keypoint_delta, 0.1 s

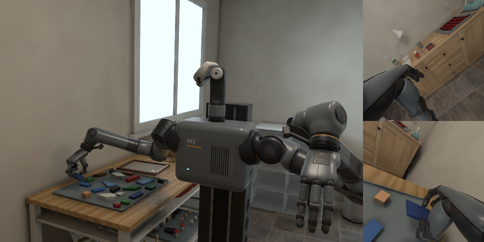R -515 524 1489, 0 100 0, -76 0 -65, 14, tips 17 25 107, 26 67 109, 6 44 66, -13 41 59. L 283 287 627, 0 100 0, 44 0 90, 96, tips 17 13 122, 29 -106 123, 6 -107 125, -18 -107 121. Base. Camera 603, 0 15 99, 100 -3 0

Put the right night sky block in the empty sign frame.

R500498506493500486508500516t500503499i500496499m500500500r500500500 L500500500 B500500500
